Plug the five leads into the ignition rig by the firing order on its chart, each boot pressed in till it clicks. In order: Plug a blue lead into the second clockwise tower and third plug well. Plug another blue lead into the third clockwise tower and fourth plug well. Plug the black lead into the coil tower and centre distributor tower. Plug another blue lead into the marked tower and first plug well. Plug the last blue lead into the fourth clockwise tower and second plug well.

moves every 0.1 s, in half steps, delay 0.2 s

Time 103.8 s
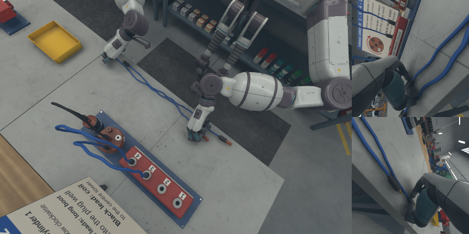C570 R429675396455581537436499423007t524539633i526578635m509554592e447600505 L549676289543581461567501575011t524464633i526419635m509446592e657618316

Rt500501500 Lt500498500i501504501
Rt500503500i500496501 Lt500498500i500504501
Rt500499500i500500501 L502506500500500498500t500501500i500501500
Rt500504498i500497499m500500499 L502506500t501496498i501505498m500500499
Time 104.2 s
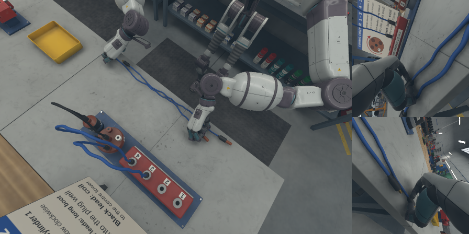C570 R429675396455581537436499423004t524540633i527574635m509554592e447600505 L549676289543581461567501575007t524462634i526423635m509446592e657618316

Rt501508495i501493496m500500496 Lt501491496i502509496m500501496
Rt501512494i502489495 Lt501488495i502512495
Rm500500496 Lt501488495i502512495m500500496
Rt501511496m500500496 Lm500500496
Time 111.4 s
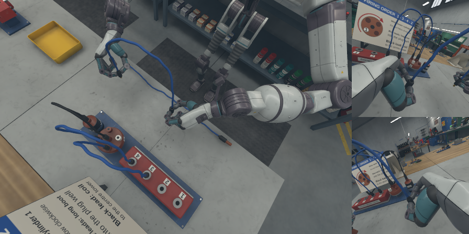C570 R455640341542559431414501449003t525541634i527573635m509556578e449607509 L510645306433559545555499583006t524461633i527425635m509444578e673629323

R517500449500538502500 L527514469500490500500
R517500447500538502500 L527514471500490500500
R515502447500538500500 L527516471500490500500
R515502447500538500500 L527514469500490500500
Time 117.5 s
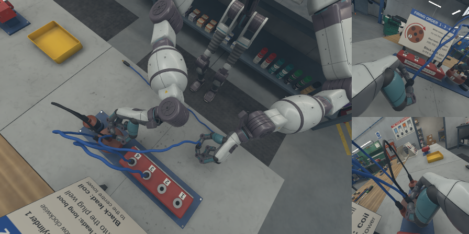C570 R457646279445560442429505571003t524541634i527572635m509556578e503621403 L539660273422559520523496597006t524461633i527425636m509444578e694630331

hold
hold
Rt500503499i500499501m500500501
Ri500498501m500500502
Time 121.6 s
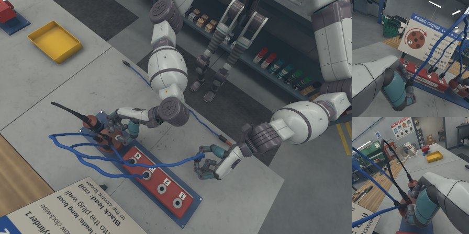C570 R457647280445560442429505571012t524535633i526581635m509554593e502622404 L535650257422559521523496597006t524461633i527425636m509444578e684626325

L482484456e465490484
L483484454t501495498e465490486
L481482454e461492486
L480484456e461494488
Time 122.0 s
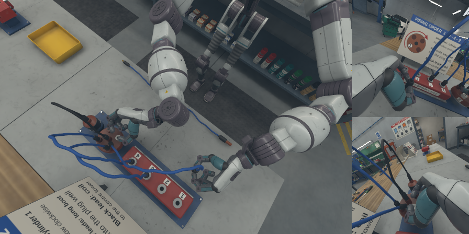C570 R457647280445560442429505571012t524535633i526581635m509554593e502622404 L531647247422559522524495597006t524461633i527425636m509444578e677624322

L480486458
L484486460
L489488471
L494494481500498500500t501494498i501506497
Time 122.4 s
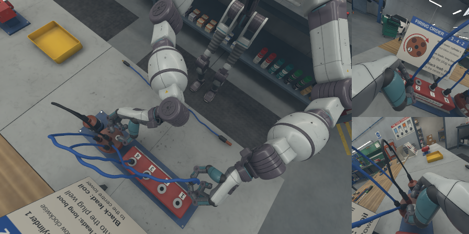C570 R457647279445560442429505571012t524535633i526581635m509554593e502622404 L527644239422559522524495597006t524461633i527425636m509444578e670623320

L497496492t501495498i501505497
hold
hold
Li501505498
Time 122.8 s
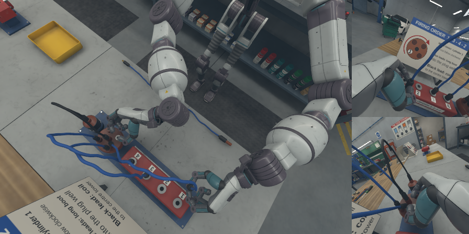C570 R457647280445560442429505571012t524535633i526581635m509554593e502622404 L526643236422559522523495597006t525461633i527425635m509444578e666623319

hold
hold
hold
R500498500
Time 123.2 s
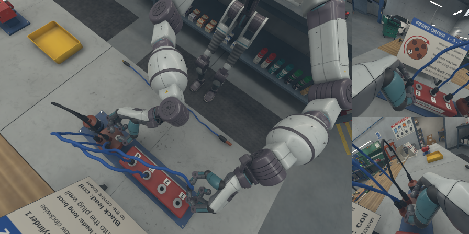C570 R457647280445560442429505571012t524535633i526581635m509554593e502622404 L526643236422559522523495597006t525461633i527425635m509444578e666623319

hold
hold
hold
R500496498502500504500t500501500i500498500
R500492496503500510500t500504500i500496500
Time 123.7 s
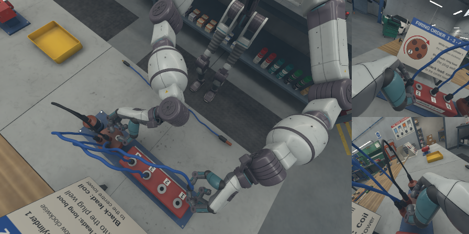C570 R457646280445560442429505571012t524535633i526581635m509554593e502622404 L526643236422559521523495597006t525461633i527425635m509444578e666623319

R503484490504500519500e508478485
R505478486508502525500t500504500e512462479
R506472484509502529500t501502498i501497498m500500499e517458474
R503476486509502529500t500498500i500499500m499500500e521464474 L500500500
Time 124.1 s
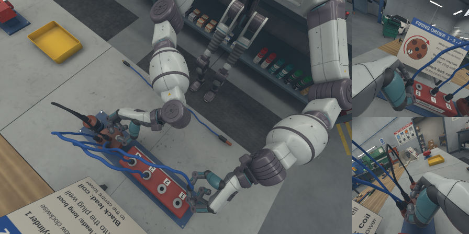C570 R457643278438555444430493571007t524539634i526577635m509554593e504618401 L526643236422559521523495597006t525461633i527425635m509444578e666622319

R501476486507502529500t500501500m500500501e527474477
R501474486507502527500t500502499i500497499m500500499e530482477
R501484492506502521500t500501500i500501500m500500501e526492485
R503488494505500513500i500501500
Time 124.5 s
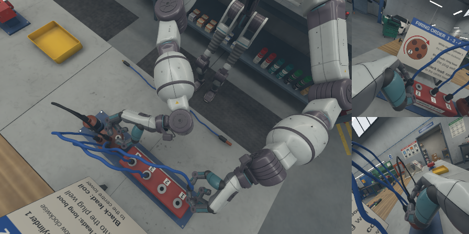C570 R458638275428545447433477571006t524539633i526576635m508554593e508613397 L526642236422559521523495597006t525461633i527425635m509444578e666622319

R500492498501500506500m500500501
hold
hold
hold
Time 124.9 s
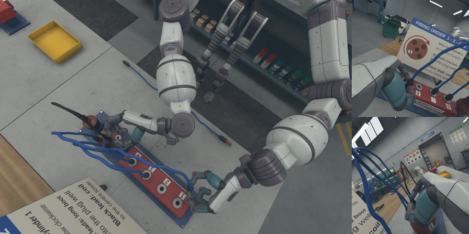C570 R458636274424540449436469571006t524540633i527577635m508554593e511611394 L526643236422559521523495597006t525461633i527425635m509444578e666622319

R498500498
R496500496
R493500493
R489500491
R485500490
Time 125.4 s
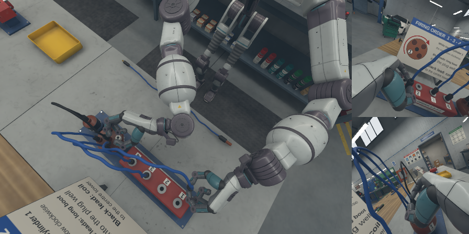C570 R457636274424540449436469571006t524539633i527577635m508554593e513611394 L526643236422559521523495597006t525461633i527425635m509444578e666622319

R485500490
R485500490
R487500491
R489500493i500500501
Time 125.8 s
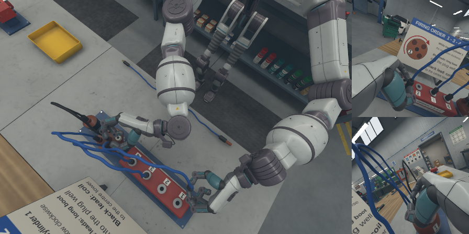C570 R454636272424540449436469571006t524539633i527577635m508554593e517610391 L526643236422559521523495597006t525461633i527425635m509444578e666622319

R492500495
hold
hold
hold
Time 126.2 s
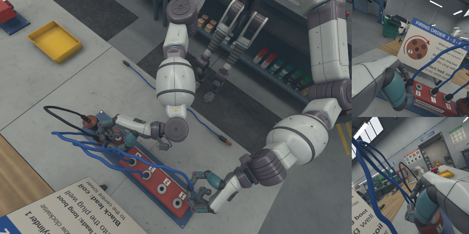C570 R452636271424540449436470571006t524539633i526576635m508554593e519609390 L526643236422559521523495597006t525461633i527425635m509444578e666622319

Rt500502500i500498500
Rt500505500i501495500
hold
Rt500504500i501495500
Rt500503500i501495500
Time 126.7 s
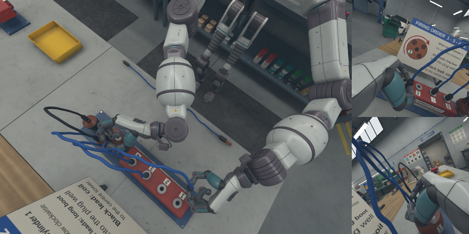C570 R452636271424540449436470571001t524542633i527574635m508554593e519609390 L526643236422559521523495597006t525461633i527425635m509444578e666622319

R498500498t500503500i501495500
Rt500503500i501495500
Rt500504500i500499500
Rt500505499i500500499
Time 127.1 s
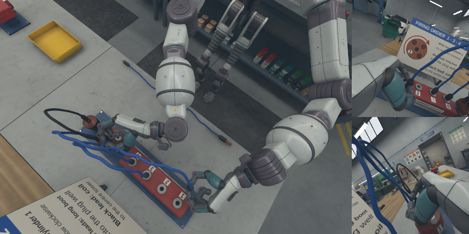C570 R452636271424540449436470571000t524545634i528570636m508554593e519609390 L526643236422559521523495597006t525461633i527425635m509444578e666622319

Rt500505497i501494496m500500499
Rt501510494i502486493m500500496
Rt502516490i503481489
Rt502517490i504481489m500500496
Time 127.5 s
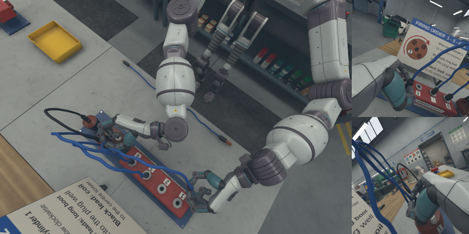C570 R452636271424540449436470571000t524547634i527570636m508554593e519609390 L526643236422559521523495597006t525461633i527425635m509444578e666623319

Rm500500496
Rm500500496
Rt502516491m500500496
Rm500500496
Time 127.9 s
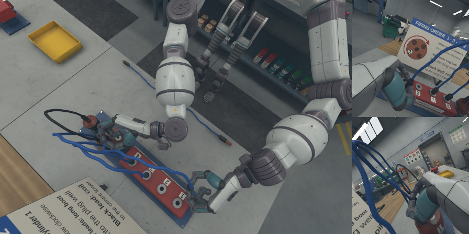C570 R452635271424540449436470571000t525548632i528568635m509554587e519609390 L526642236422559521523495597006t525461633i527425635m509444578e666622319

Rm500500496
R500500498m500500496
R502496498m500500497
R506490499498500498500m500501497
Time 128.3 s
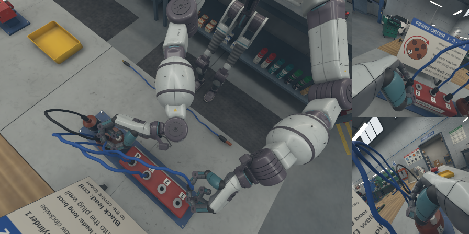C570 R452635271424540449436469571000t525548632i528568635m509554582e519609390 L526643236422559521523495597006t525461633i527425635m509444578e666623319

R508484501498498496500
R508480503497498494500m500501499
R505480507495500491500i503484491
R507480507493500487500
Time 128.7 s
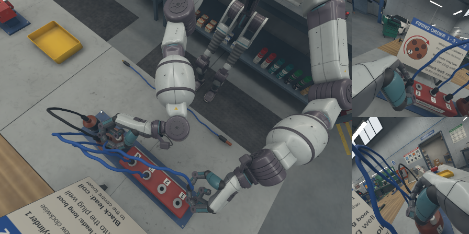C570 R453633271425541448435472571000t525548632i528568635m509555579e515609392 L526643236422559521523495597006t525461633i527425635m509444578e666622319

R507480511493500485500
R504484517493500485500
R504488521493500485500
R502492522491500487500e459500524
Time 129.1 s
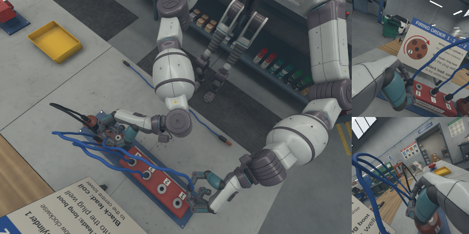C570 R455629273429545446433481572000t525548632i529568635m509555579e510608394 L526643236422559521523495597006t525461633i527425635m509444578e666622319

R502496520493500487500
R502498516495500491500
R501500510497500494500
hold
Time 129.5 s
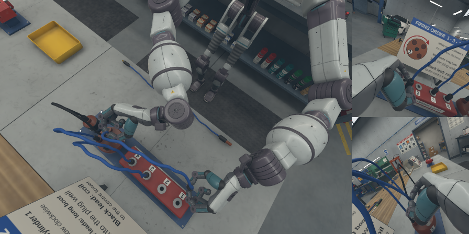C570 R456628277433549443432491573000t525548632i529567635m509555579e502608399 L526643236422559521523495597006t525461633i527425635m509444578e666623319

hold
hold
hold
hold
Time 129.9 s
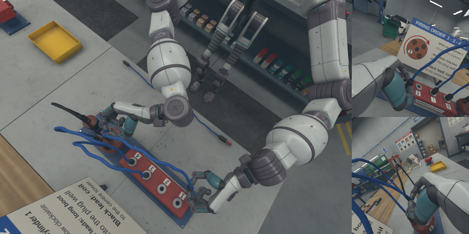C570 R456628278434549443432493573000t525548632i529567635m509555579e500609400 L526643236422559521523495597006t525461633i527425635m509444578e666623319

hold
hold
hold
R502500500498500496500
R502500500497500490500
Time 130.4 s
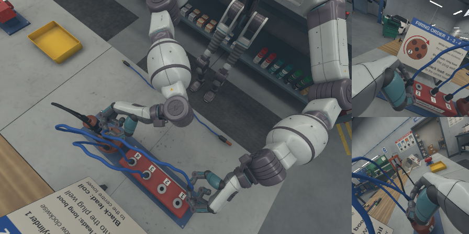C570 R456628278434549443432493573000t525548632i529567635m509555579e500609400 L526643236422559521523495597006t525461633i527425635m509444578e666623319

R502502500494500483500
R500502500492500479500
R498506500492500479500
R498506500494500483500
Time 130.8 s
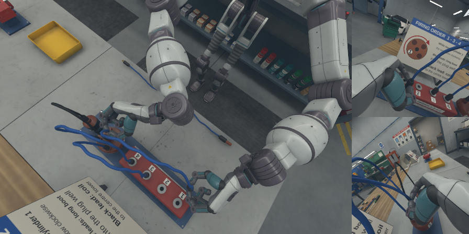C570 R456629278439553441431502573000t525548632i529567635m509555579e500609401 L526643236422559521523495597006t525461633i527425635m509444578e666622319

R498506502497500490500
R498502502498500496500
hold
hold
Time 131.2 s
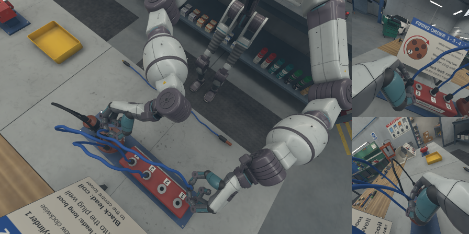C570 R456630278444556439432512573000t525548632i529567635m509555579e498610402 L526643236422559521523495597006t525461633i527425635m509444578e666623319

hold
hold
R500502498
hold
R500504498
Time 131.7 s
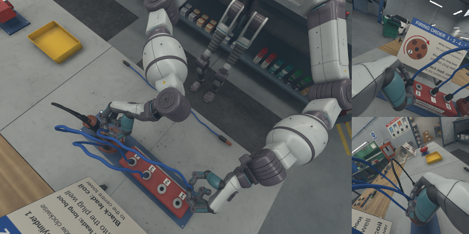C570 R456630278444556439432512573000t525548632i529567635m509555579e498610402 L526643236422559521523495597006t525461633i527425635m509444578e666623319

R500506498
R500508498
R500508500
R500508500
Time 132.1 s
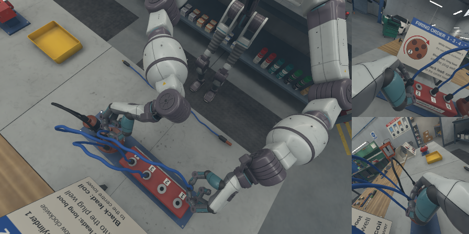C570 R456631277444556439432512573000t525548632i529567635m509555579e499611402 L526643236422559521523495597006t525461633i527425635m509444578e666623319

R500508502
R500508502
hold
hold
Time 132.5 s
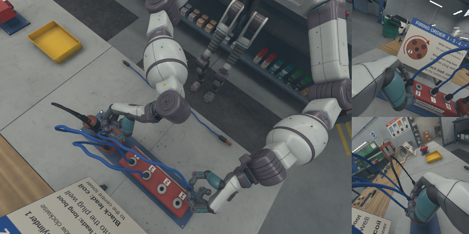C570 R456633277444556439432512573000t525548632i529567635m509555579e499611402 L526643236422559521523495597006t525461633i527425635m509444578e666622319

R500504498
hold
hold
hold
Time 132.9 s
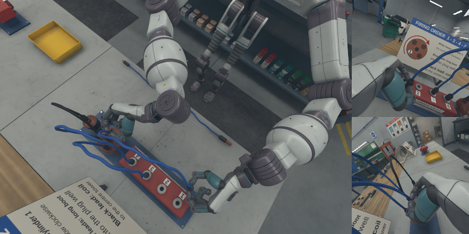C570 R456633277444556439432512573000t525548632i529567634m509555579e499611402 L526643236422559521523495597006t525461633i527425635m509444578e666623319

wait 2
R500506500
R500508500
R498510500
R498510500
R498512500
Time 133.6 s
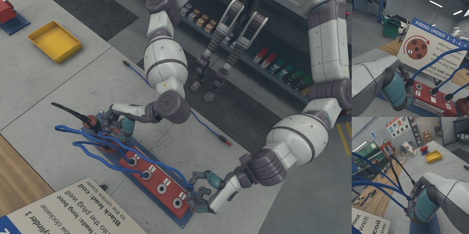C570 R456633277444556439432512573000t525548632i529567634m509555579e499612402 L526643236422559521523495597006t525461633i527425635m509444578e666622319

hold
R500510500
hold
hold
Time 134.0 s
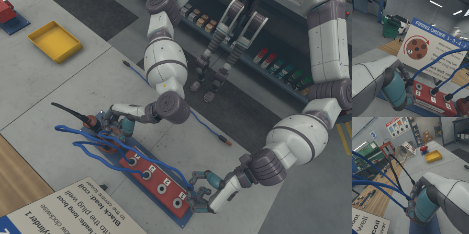C570 R456634277444556439432512573000t525548632i529567634m509555579e500612402 L526643236422559521523495597006t525461633i527425635m509444578e666623319

hold
R498506498t501514493i502487493m500500501
R498502498t500505497i500495497m500499506
Rt499496500i499506500m500501509
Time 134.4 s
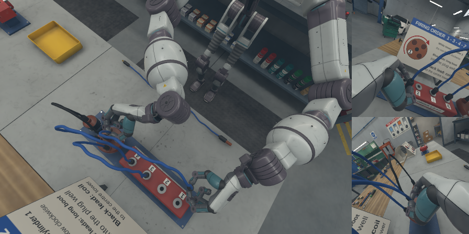C570 R456634277444556439432512573000t525548632i528567634m509555579e500612402 L526643236422559521523495597006t525461633i527425635m509444578e666623319

Rt500493501i499509501m500499512
Rt500492501i499510501
R500506502t500493501i499507501
R500510502504498502500t500498501i500502501m500500502e496498504
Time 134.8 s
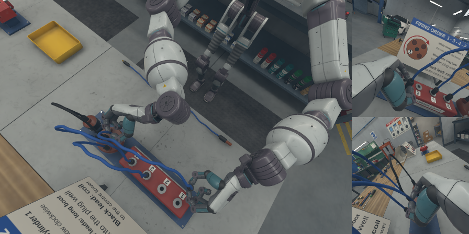C570 R456634277444556439432512573002t525542633i527575635m509554591e500612402 L526643236422559521523495597006t525461633i527425635m509444578e666623319

R500516504508496505500i500499500
R500518502508496505500
R502520502508496505500t500501500
R504520502508496505500
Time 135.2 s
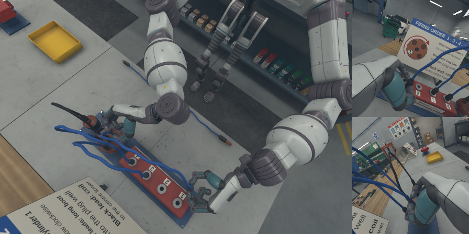C570 R456637278444557440431507572006t524540634i527577635m509554593e499613402 L526643236422559521523495597006t525461633i527425635m509444578e666622319

R502520502508496505500
R502514502506498503500
R500510502504498502500
hold
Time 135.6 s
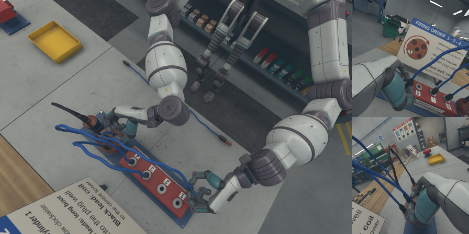C570 R456641278444559442429502570005t524540633i527576635m509554593e499614403 L526643236422559521523495597006t525461633i527425635m509444578e666622319

hold
Lt500496499i501506497
hold
Rt500501500i500498500
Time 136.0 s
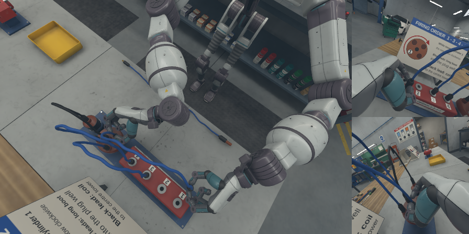C570 R456642279444559442428500570005t524540633i527576635m509554593e499615403 L526643236422559521523495597006t525461633i527425635m509444578e666622319

Rt500505500i501495500
hold
Ri501495500
Rt499498499i500495500
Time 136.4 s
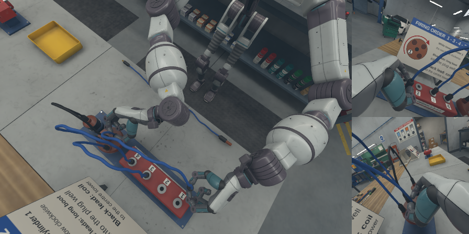C570 R456642279444559442428500570001t525542634i527573635m509554593e499615403 L526643236422559521523495597006t524461633i527425635m509444578e666622319

R500502500i500495500
Ri500495500
Rt500499500i501495500
Ri501495499
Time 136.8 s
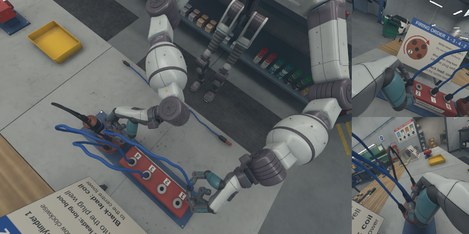C570 R456642279444559442428500570000t524541633i528567635m509554593e499615403 L526643236422559521523495597006t524461633i527425635m509444578e666622319

Rt500502500i500498500
R500500500t500508498i501496497m500500498
Rt500511496i501493495m500499496
hold
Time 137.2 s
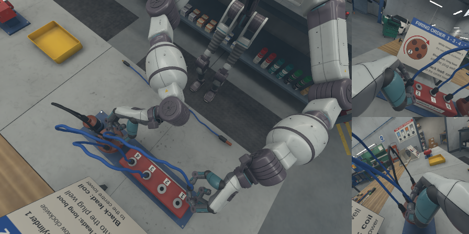C570 R457642278444559442428500570000t525540634i528565636m509554593e499615403 L526643236422559521523495597006t524461633i527425635m509444578e666622319

Rm500500496
Rt501510496i502492496m500500496
Ri502491495m500500496
Rm500500496
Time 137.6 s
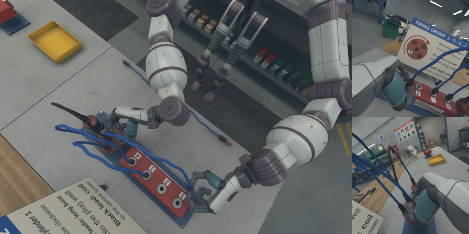C570 R457642278444559442428500570000t525543633i528565635m509554587e499615403 L526643236422559521523495597006t524461633i527425635m509444578e666622319

Rt500512495i501489494m500500496
R500504500t501514494i502488493m500500496
R500508500t501515493i502486492m500500496
R500514500t501517492i503485491m500501497
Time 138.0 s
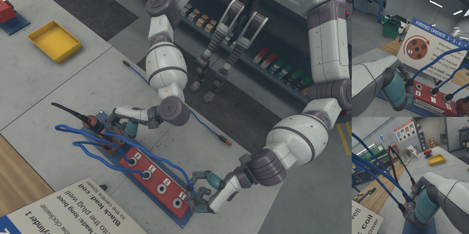C570 R457642278444559442428501570000t525543633i528565635m509554582e499615403 L526643236422559521523495597006t524461633i527425635m509444578e666622319

R498518500i503485490
R498522500m500502499
R496528500t501518492m500501499
R496530500
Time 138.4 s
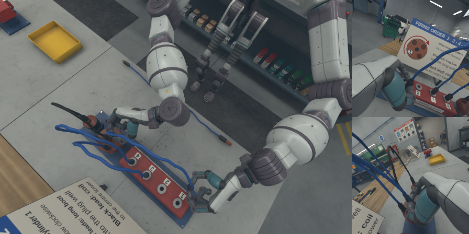C570 R457642278444558441428501570000t526543633i529564635m509555580e500615403 L526642236422559521523495597006t524461633i527425635m509444578e666622319

R496534500
R498530498
R498532500
hold
